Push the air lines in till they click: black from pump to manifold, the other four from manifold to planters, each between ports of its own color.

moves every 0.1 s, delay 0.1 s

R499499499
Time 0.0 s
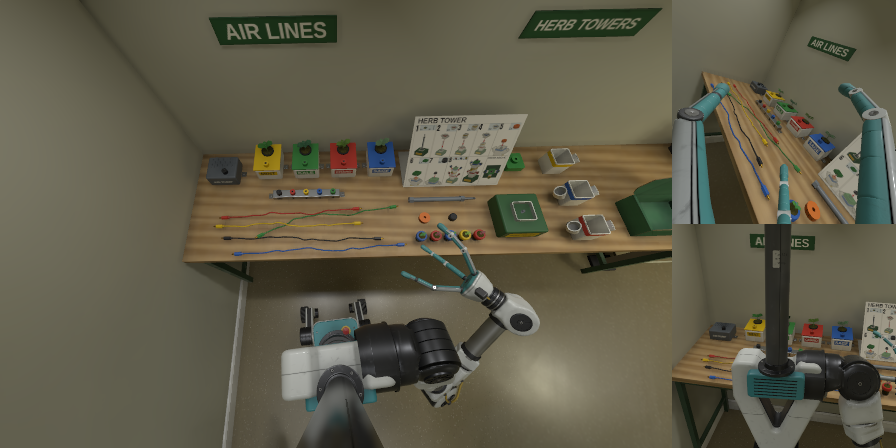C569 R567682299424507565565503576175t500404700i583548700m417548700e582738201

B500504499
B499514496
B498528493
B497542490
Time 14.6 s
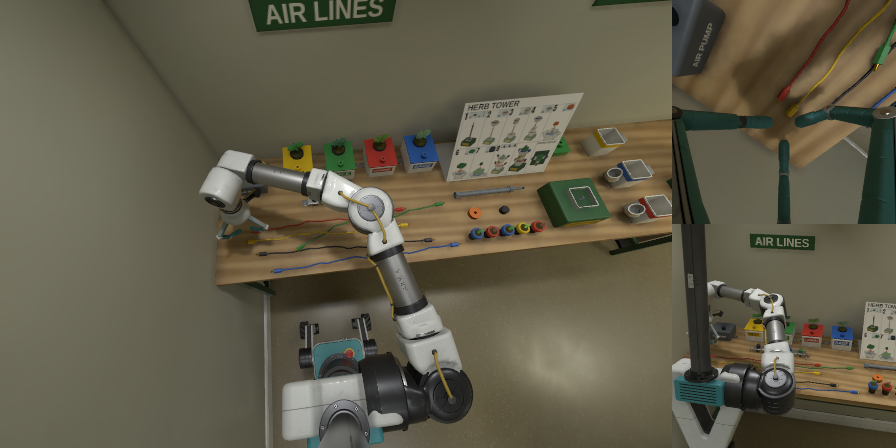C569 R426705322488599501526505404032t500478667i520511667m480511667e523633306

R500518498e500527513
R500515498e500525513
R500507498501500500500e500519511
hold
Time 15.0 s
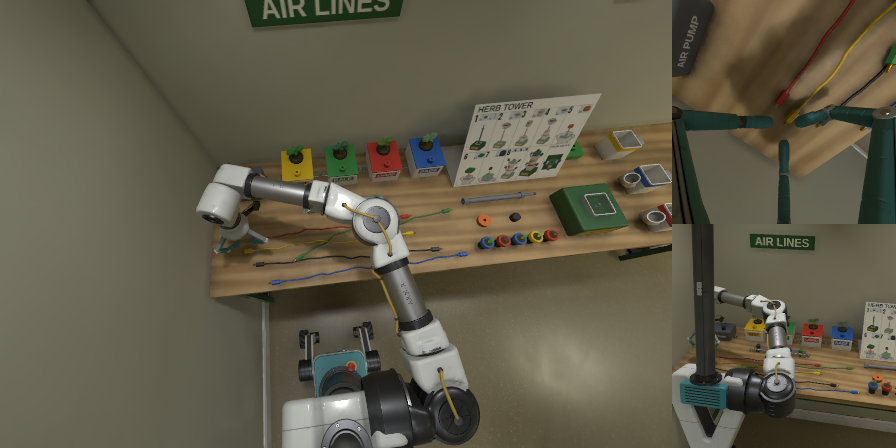C569 R427702311488599501527505404032t500478667i520511667m480511667e525632298

hold
hold
R500500498
hold
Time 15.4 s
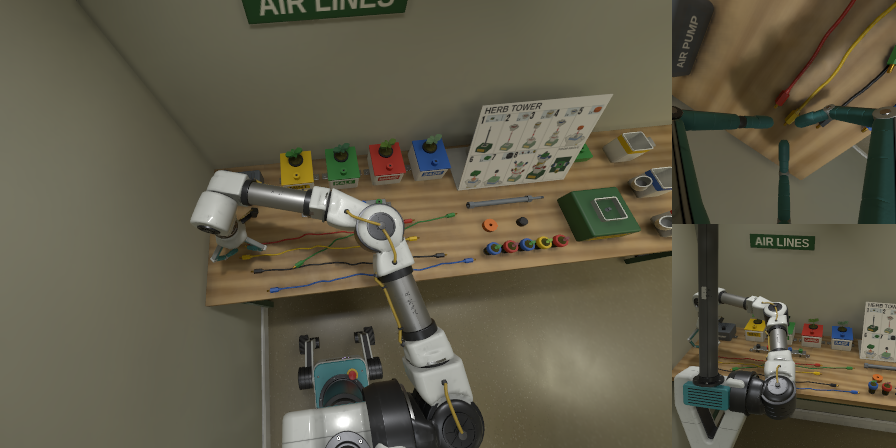C569 R428698305487599503526506404032t500478667i520511667m480511667e526629295

hold
R499509494500499500500
R498519490
R498533486500498499500
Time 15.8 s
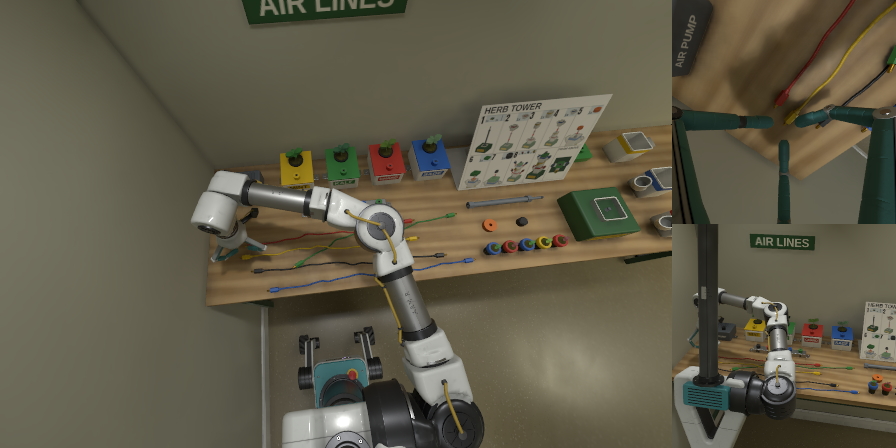C569 R428699305487599502527506404032t500478667i520511667m480511667e526630295

R498541484
R499541487
R499535492500499500500
R499524497
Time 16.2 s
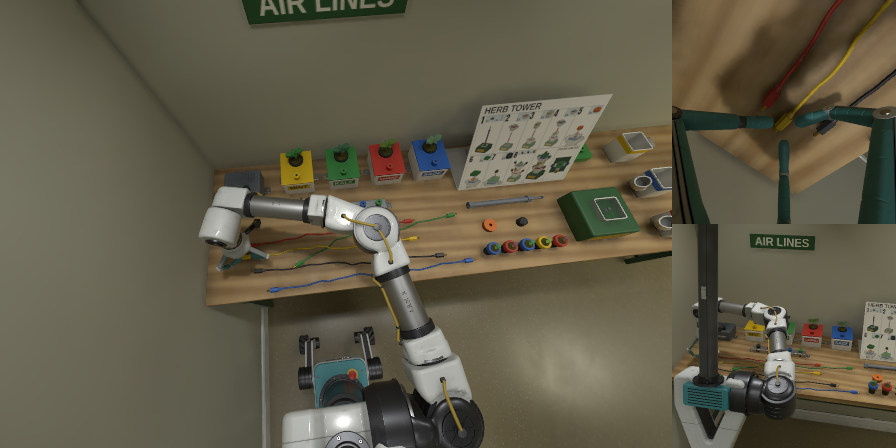C569 R427711300488599502528505404032t500478667i520511667m480511667e525635296

R499516498
R500508499
hold
hold
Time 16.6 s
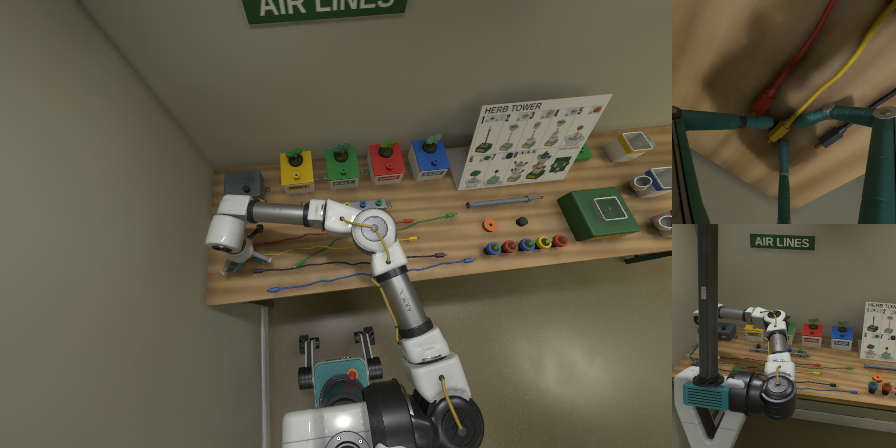C569 R427718300488599502529505404031t500478667i519511666m480511667e525639296

Ri501501502
hold
Ri501501503
Rt500505500i497498502m504498500
R499502499
Rt500505500m504498500
Rt500505500i497498501m504498500
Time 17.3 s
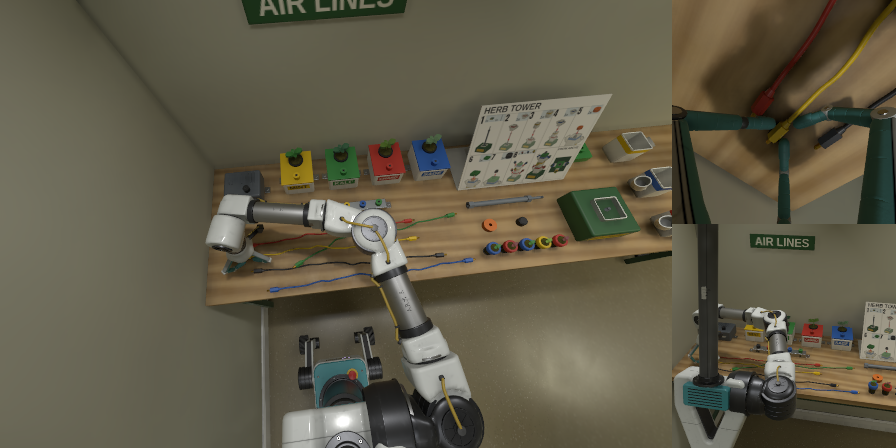C569 R427718300488599502529505404025t500482667i517509666m483510667e524639296

Ri497498502m504497501
Rt500499500m499500500
Rt500504498i497498500m504497498
Rt500508496i493496497m508495495
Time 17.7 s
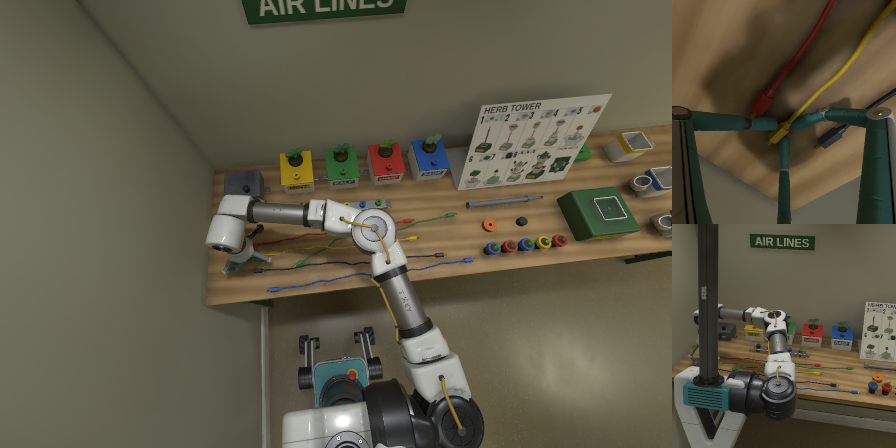C569 R427718300488599502529505404020t500484668i514508666m485509668e524639296

Rt500512494i490494495m512493493
hold
hold
hold
